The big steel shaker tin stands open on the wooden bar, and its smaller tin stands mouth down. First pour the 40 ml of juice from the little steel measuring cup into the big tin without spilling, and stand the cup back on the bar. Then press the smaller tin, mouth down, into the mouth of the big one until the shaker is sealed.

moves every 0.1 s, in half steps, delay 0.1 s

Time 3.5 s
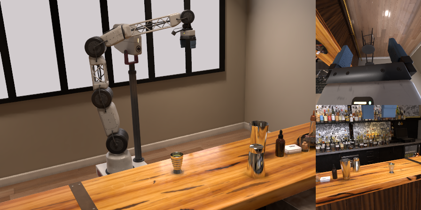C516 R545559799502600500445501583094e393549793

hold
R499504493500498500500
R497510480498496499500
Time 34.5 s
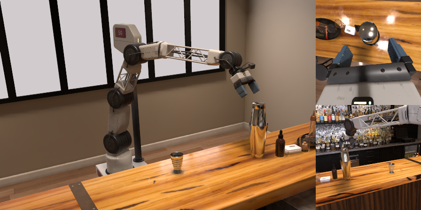C516 R609603642541579454425500434094e463560758

hold
hold
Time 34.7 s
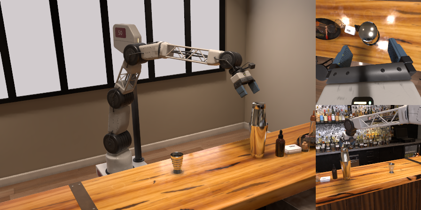C516 R609603642541579454425500434094e463560758

hold
hold
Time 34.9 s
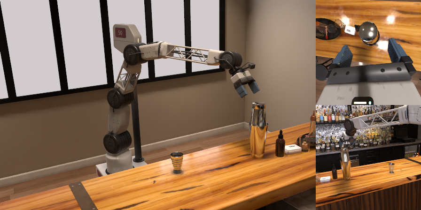C516 R609603642541579454425500434094e463560758

hold
hold
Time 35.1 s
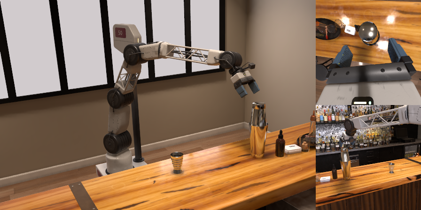C516 R609603642541579454425500434094e463560758

hold
hold
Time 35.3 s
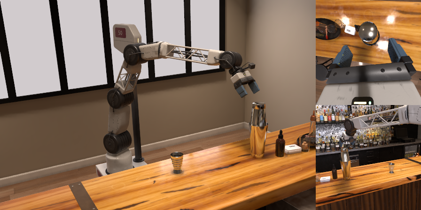C516 R609603642541579454425500434094e463560758

hold
hold
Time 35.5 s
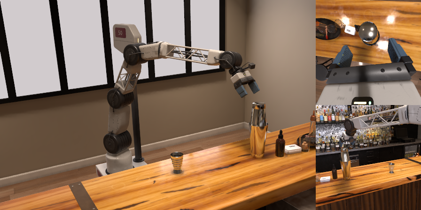C516 R609603642541579454425500434094e463560758

done
